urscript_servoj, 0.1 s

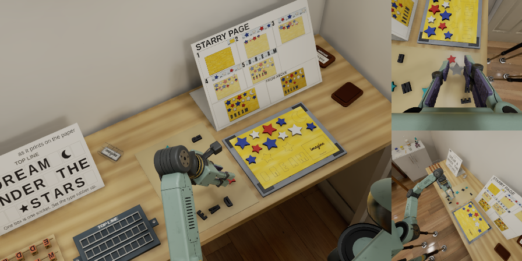R joints -69 84 62 103 58 99 53, 655 40 955, -6 -59 -81, -99 11 0, 32. Torso joints 587. Base. Camera 112 531 2147, 48 -36 -80, -65 -76 -5
servoj([-1.2037, 1.4601, 1.0852, 1.7972, 1.0077, 1.7237, 0.9280])
rq_move(186)
set_torso([0.587])
set_base([0.000, 0.000, 0.0000])

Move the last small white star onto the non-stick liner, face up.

servoj([-1.2847, 1.4032, 1.0688, 1.8120, 0.9974, 1.6773, 0.8843])
rq_move(191)
set_base([0.000, 0.000, -0.0001])
